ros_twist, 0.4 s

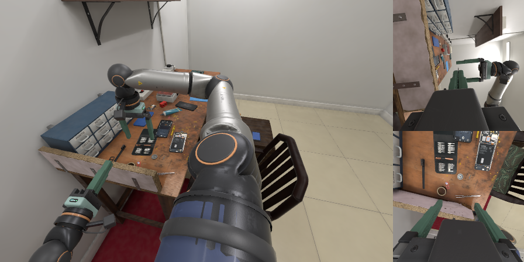R 368 -443 201, 1 0 -100, -99 -17 -1, 80. L 398 -297 199, 17 -98 1, -1 1 100, 1. Camera 60 -82 591, 18 -74 -65, -97 -24 0

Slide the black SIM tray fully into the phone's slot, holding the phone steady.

right_twist: {linear: {x: -0.087, y: -0.187, z: -0.097}, angular: {x: 0.01, y: 0.00, z: -0.02}}
right_gripper: {position: 0.080}
left_twist: {linear: {x: 0.000, y: 0.000, z: 0.000}, angular: {x: 0.00, y: 0.00, z: 0.00}}
left_gripper: {position: 0.000}
